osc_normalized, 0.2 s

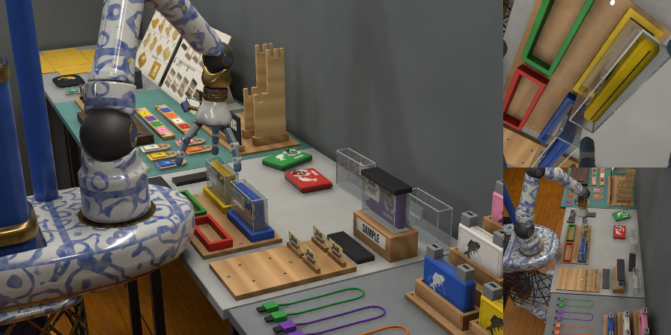R 348 224 133, -14 -2 -99, 99 3 -14, 142, tips 0 -82 146, 71 41 146, -71 41 146. Base. Camera -233 -1471 780, 35 87 -35, 92 -39 -4

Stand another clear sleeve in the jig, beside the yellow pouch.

[0.000, 0.003, 0.001, 0.000, 0.000, 0.000, -1.00, 0.000, -0.002, -0.006, 0.000, 0.000, 0.000, 0.000, 0.000, 0.000, 0.000, 0.000, 0.000]
